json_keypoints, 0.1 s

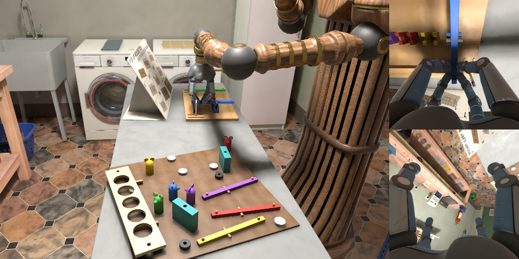R 773 -206 614, 57 3 -82, -1 100 3, 195, tips 0 -110 179, 109 0 179, 0 109 179, -109 0 179. L 528 -189 77, 0 0 -100, -58 82 0, 22, tips 0 22 176, 20 0 176, 0 -20 176, -21 0 176. Base. Camera 897 1077 611, -23 -85 -46, -97 25 3
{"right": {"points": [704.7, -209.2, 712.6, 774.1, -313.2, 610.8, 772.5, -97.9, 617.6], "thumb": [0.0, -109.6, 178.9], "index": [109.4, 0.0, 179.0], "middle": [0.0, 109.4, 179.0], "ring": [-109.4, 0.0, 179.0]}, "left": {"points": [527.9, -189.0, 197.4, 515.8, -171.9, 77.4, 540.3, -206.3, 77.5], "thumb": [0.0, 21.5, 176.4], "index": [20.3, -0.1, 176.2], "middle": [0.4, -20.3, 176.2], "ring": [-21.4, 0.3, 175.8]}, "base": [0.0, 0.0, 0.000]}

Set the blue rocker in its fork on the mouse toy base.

{"right": {"points": [705.0, -209.2, 712.6, 774.4, -313.2, 610.8, 772.7, -97.9, 617.5]}, "left": {"points": [528.0, -189.4, 198.1, 520.1, -178.3, 78.1, 535.9, -200.5, 78.1], "thumb": [0.0, 13.5, 172.4], "index": [14.1, 6.8, 173.0], "middle": [-6.6, -14.3, 173.2], "ring": [-12.4, -3.7, 171.8]}, "base": [0.0, -0.2, 0.000]}
